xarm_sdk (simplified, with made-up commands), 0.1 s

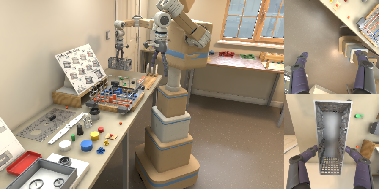R 292 -504 190, 1 -1 -100, 64 77 0, 67, tips 0 -43 146, 0 41 147. L 370 421 397, 0 0 -100, 0 -100 0, 126, tips 0 75 146, 0 -74 147. Base. Camera 837 1294 725, -36 -83 -43, -92 38 3
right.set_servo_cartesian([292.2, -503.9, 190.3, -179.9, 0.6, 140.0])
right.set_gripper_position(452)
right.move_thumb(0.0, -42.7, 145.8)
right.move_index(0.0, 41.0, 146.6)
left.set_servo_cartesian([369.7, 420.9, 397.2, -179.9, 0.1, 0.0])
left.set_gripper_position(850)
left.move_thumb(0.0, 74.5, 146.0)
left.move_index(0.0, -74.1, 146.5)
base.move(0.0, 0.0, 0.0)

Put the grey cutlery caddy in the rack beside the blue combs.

right.set_servo_cartesian([304.4, -445.8, 203.8, -180.2, -0.2, 140.1])
right.set_gripper_position(352)
right.move_thumb(0.0, -11.6, 138.8)
right.move_index(0.0, -1.2, 133.6)
left.set_servo_cartesian([369.7, 420.7, 397.2, -180.0, 0.1, 0.0])
base.move(-0.1, -0.1, 0.0)
